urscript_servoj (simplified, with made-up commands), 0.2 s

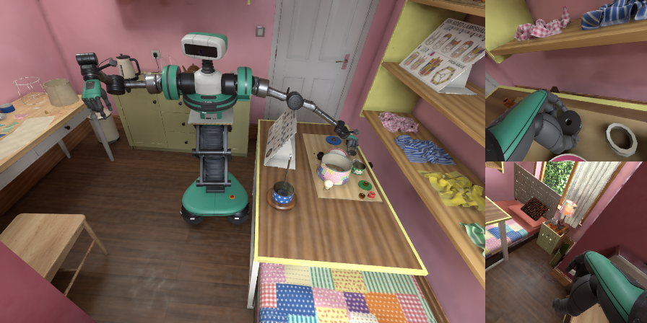R joints 14 85 30 106 97 -90 15, 416 -411 1205, -1 17 -99, 100 10 1, 39, tips 15 10 125, 15 83 126, 6 44 74, -10 40 66, -21 39 59. L joints 48 78 -122 22 134 -22 78, 164 929 804, 32 20 -93, 51 -86 0, 31, tips 15 -15 124, 15 -78 125, 6 -45 63, -10 -41 57, -22 -42 52. Torso joints 271. Base. Camera 1343 130 1705, -77 5 -64, 4 100 3
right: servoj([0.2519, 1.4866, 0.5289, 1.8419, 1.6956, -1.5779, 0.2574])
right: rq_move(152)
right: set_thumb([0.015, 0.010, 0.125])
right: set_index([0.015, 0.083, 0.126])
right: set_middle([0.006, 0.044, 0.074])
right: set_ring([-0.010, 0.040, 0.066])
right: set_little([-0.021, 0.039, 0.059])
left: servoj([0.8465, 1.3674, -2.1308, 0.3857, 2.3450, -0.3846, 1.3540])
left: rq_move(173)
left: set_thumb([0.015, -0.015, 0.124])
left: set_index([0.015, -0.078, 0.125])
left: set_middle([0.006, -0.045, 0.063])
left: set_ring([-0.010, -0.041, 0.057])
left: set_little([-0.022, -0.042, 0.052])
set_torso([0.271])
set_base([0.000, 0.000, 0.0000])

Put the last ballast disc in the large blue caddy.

right: servoj([0.2531, 1.4801, 0.5327, 1.8418, 1.6919, -1.5836, 0.2552])
right: set_index([0.015, 0.084, 0.126])
left: servoj([1.2335, 1.5549, -2.2007, 0.6398, 1.7864, -0.4274, 1.6211])
left: rq_move(213)
left: set_thumb([0.015, -0.027, 0.123])
left: set_index([0.016, -0.067, 0.124])
left: set_ring([-0.010, -0.042, 0.057])
left: set_little([-0.021, -0.042, 0.051])
set_base([0.000, 0.000, -0.0004])
